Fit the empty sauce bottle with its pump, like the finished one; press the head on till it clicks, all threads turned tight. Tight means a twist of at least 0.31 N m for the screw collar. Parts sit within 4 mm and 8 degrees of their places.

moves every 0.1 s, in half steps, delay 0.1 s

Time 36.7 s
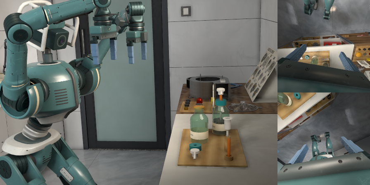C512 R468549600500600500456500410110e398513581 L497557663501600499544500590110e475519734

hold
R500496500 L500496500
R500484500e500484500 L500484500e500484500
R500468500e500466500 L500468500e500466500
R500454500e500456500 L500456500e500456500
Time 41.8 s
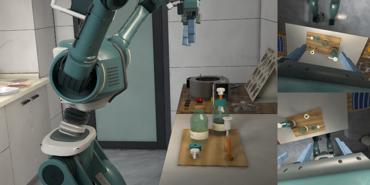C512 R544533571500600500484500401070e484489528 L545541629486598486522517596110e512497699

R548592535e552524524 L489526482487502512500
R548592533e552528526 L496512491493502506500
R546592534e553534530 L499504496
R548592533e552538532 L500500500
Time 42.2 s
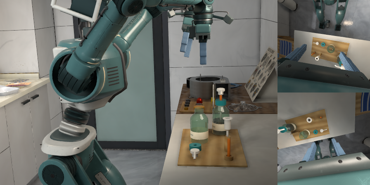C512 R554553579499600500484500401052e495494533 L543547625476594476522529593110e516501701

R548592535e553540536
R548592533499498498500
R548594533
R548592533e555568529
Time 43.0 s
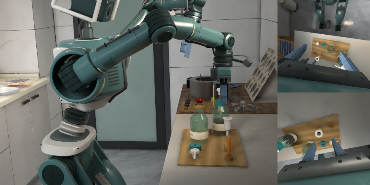C512 R574591592500600500485500401052e517517547 L543547625475594476522529593110e516502701

R518534512
R508514506
R502504501
hold
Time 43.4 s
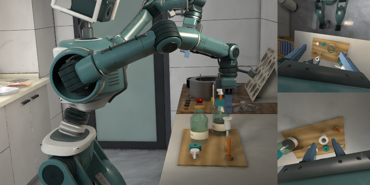C512 R578599596500600500485500401052e520524552 L543547625475594476522529593110e516502701

hold
R500506500
R498514501
R496526501
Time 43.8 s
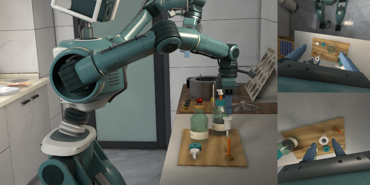C512 R578600595500600500485500401052e520524551 L542547625475594476522529593110e516502701

R496532501e508522492
R498528501e508522492
R499520498e505514495
R500508500e502506499
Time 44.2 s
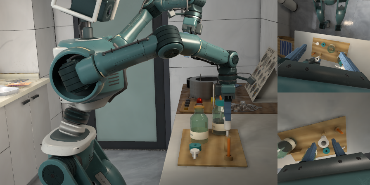C512 R577605596500600500485500401052e521528550 L543547625475594476522530593110e516501701

hold
hold
R500500500500500500481
hold
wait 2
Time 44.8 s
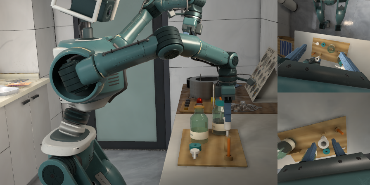C512 R577607596500600500485500401052e522528550 L543547625475594476522530593110e516502701

hold
hold
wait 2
R500488500 L501504502499494502500
R500476500 L502508506497488503500
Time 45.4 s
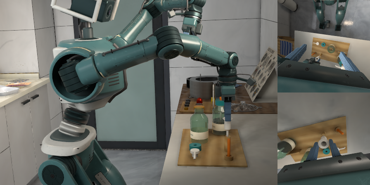C512 R577607596500600500485500401035e522528550 L543547625475594476522529593110e516502701

R500464500 L505516511493478506500
R500458500 L506522517489470507500
R500454500 L507526519487464507500e483520546
R500454500 L507526519487462507500e479520547
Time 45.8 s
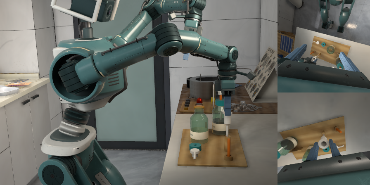C512 R577600596500600500485500401035e520525550 L543550626476592468508534594110e515504706

R500454500 L507526519487464507500e482528548
R500454500 L509528518487464507500e487542553
R501454502 L509530518486464508500
R498454501 L509528518484462508500e483550552
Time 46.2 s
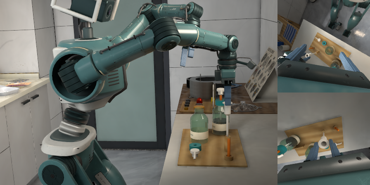C512 R577591596500600500485500401035e519521550 L545556630481587454481543588110e512510717

R498456501 L509528518483464506500e480554551
R498456501 L509528518485464506500e477554547
R495456505 L508528516485464506500e476556543
R492456510 L508530516483464506500
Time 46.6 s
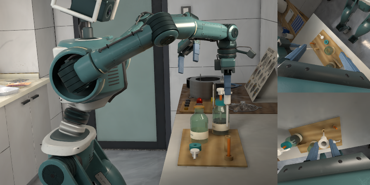C512 R577581596500600500485500401035e517518550 L547562634491580441457551575110e508521727

R488458518 L509530518481464507500
R483464523 L509532518481466507500e464558538
R471466541 L508532516481466505500e463560534
R455472559 L508532516481466505500e461558531
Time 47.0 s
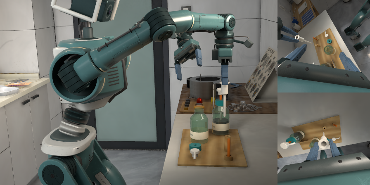C512 R575573598500600500485500401035e515514552 L549567637502572431439556557110e501533736

R443484577 L506532517481466505500e458558528
R437494585 L506534517479466507500
R441500582 L506534515479468506500
R448500571e486484541 L505532513481470505500
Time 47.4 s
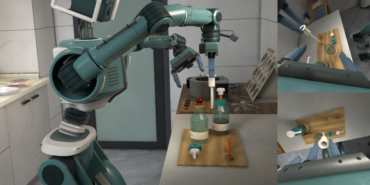C512 R564569614500600500485500401035e513509559 L551575641519561423424559528110e493545742

R462502551 L503524510485478504500
R476500533 L502514508490486503500
R489500515 L501506504496492501500
R497500505
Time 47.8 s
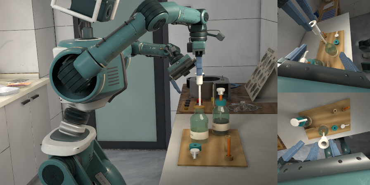C512 R556569625500600500485500401035e510507565 L551580643530553420420559509110e486551744

hold
hold
R500510500 L502506501496496501500
R499522498 L503514503492492502500
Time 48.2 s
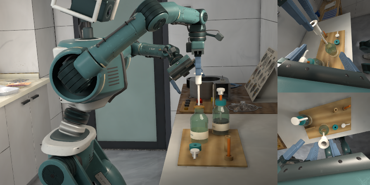C512 R555569626500600500485500401035e510507566 L551580644532552421419559506110e485552744

R501544498 L502526506485484504500
R502564499 L500532508479476506500
R502584499 L501538510475472508500
R500592500e517530504 L501542510473472509500e474506503
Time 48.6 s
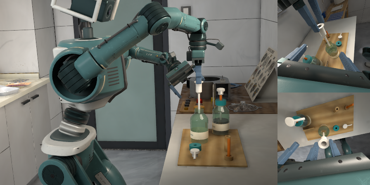C512 R555579626500600500485500401035e512510565 L552586645541543420418556489110e481555745

R499590498e516530506 L498546507471474509500e484498502
R500578500e514528507 L495546505471474509500e492502500
R502554499 L497540505477478508500e495514497
R500534500 L496532501479484507500e501512498
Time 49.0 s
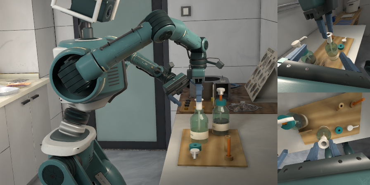C512 R555595626500600500485500401035e516516566 L552594646552532421418546466110e477556746

R500522500e508514498 L494528500482490509500
R500522500e511520495 L491528498484492508500
R502520499500500500510e511520493 L496522499487492505500
R500512500e507514496 L498514501
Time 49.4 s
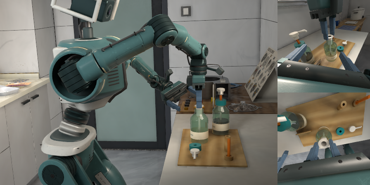C512 R555602626500600500485500401035e518520566 L550601646558523422420535451110e479556745

R500504500 L498506501499498502500
hold
hold
hold
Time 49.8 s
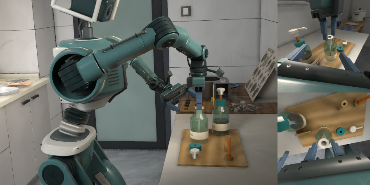C512 R555603626500600500485500401045e519522565 L550602646559523422420533450110e480556745

hold
hold
R500488500 L499508498494498502500
R501476496500500500479 L497518497489496505500
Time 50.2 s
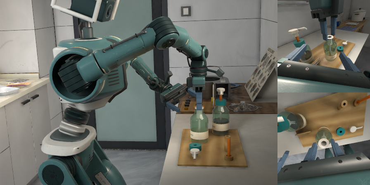C512 R555603626500600500485500401045e519522565 L550602646559523422420533449110e480556745

R509468479 L490532492482494511500
R516472459 L482546488475492517500
R527484431 L479554483473494522500e565508479
R535498410 L478554479475498523500e555524480
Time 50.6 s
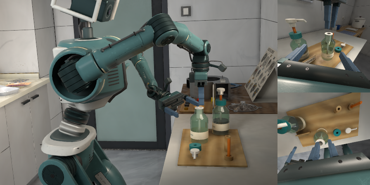C512 R558597620500600500485500401024e518519561 L547610644560517422420518442110e489555743

R538504399 L481542482480500520500
R538506399 L486528487487500514500
R539506397
R539506397e493506442
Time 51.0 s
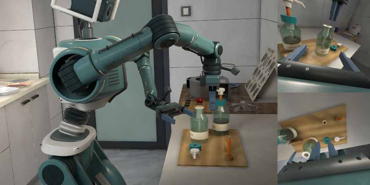C512 R564597602500600500485500401024e518520547 L544617641559514420419501441110e499559739

R538514401 L500502500
R535526412
R527550435
R518564458
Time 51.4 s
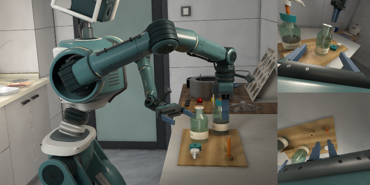C512 R573602580500600500485500401024e517523536 L544618641559515420419500441110e499559739

R508558481
R503538495
R500518500
hold
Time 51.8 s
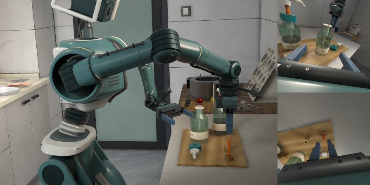C512 R574612576500600500485500401024e519529533 L544618641559515420419500441110e499559739

hold
hold
R500508500 L507500494
R500522500 L514500484e513510493
R500540500 L526502466e527520485
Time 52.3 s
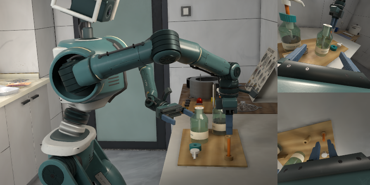C512 R574613576500600500485500401024e519530533 L544618641559515420419500441110e500559739

R500550500e510536497 L535504454501502502500e538526478
R500546500e507536496 L542504448e542532470
R500532500 L542506446500500500500e543532468
R498514501 L538508449
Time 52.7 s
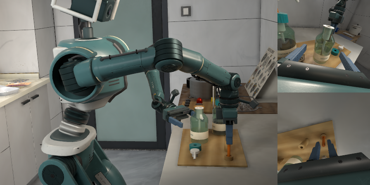C512 R574622576500600500485500401024e520536533 L551618632558515420419500442110e507564734

L537508451500500500474
R500500500 L528506464
L519504477
L508502490
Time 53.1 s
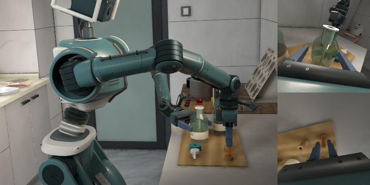C512 R574624576500600500485500401024e521537533 L559620621558515420419500442092e515569727

hold
hold
R500500500500500500484 L500500500500500500479
hold
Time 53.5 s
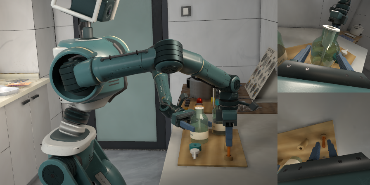C512 R574624576500600500485500401024e521537533 L559620621558515420419500441083e517569726

hold
hold
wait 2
R500488500500500500497
R500472500
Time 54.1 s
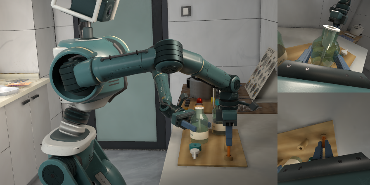C512 R574624576500600500485500401009e521537533 L560620621558515420419500441069e517569726

R500446500
R498426501
R498406507
R494398516
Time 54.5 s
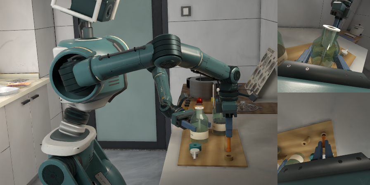C512 R574614576500600500485500401009e519532532 L560620621558515420419500441069e517569726

R486400533
R478410551e489450528
R471428572e492456541
R468448585e497468550
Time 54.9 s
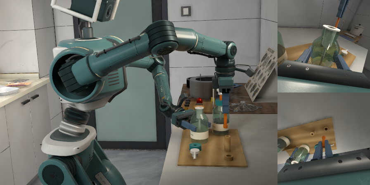C512 R571593583500600500485500401009e516521534 L560620621558515420419500441069e517569726

R465470594e502480555
R462486599e503486561
R460494601
R460498601
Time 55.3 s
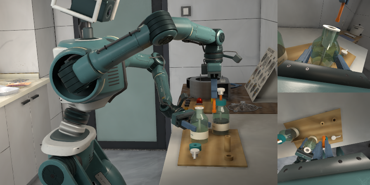C512 R564586601500600500485500401009e516516545 L560620621558515420419500441069e517569726

R465500594
R469502580
R478502557
R485502537
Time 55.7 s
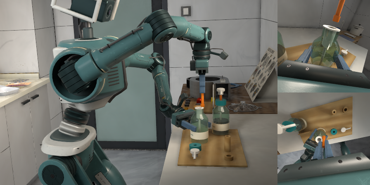C512 R557585621500600500485500401009e517516559 L560620621558515420419500441069e517569726

R494500518
hold
hold
hold
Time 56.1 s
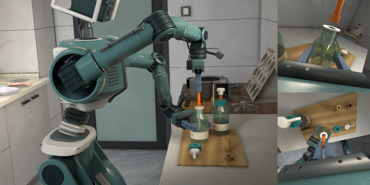C512 R555586626500600500485500401009e517517563 L560620621558515420419500441069e517569726

R502508499
R502516499
R500526500
R498528499e503504503
